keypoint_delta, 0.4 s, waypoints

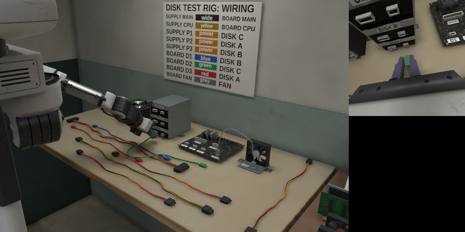R -89 511 1184, 46 70 54, 76 1 -65, 15. Base. Camera 549, 0 34 94, 100 0 0

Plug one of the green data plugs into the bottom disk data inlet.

R505509509515500487492500505
